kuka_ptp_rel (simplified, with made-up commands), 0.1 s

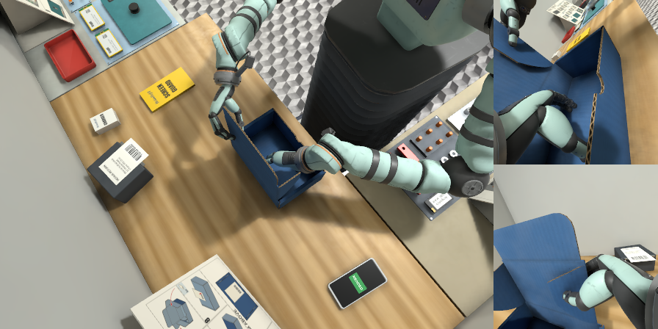R joints 37 16 -30 90 62 -53 67, 522 55 164, -9 84 -53, 99 11 0, 11, tips 14 27 104, 18 50 105, 3 51 104. L joints 20 36 -34 106 55 -70 23, 437 144 14, 2 0 -100, -78 63 -2, 76, tips 12 5 104, 18 -83 105, 3 -84 105. Torso joints 311. Base. Camera 616 355 841, -11 -30 -95, -88 48 -5

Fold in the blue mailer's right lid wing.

R: PTP_REL {A1 0.24, A2 0.19, A3 0.18, A4 0.67, A5 0.05, A6 -0.79, A7 0.89}
R: GRIP(12.7)
R: SET_thumb({thumb_x -0.5, thumb_y -2.7, thumb_z 0.3})
R: SET_index({index_x -0.5, index_y 3.5, index_z 0.5})
R: SET_middle({middle_x 0.0, middle_y 1.8, middle_z 0.0})
L: GRIP(79.0)
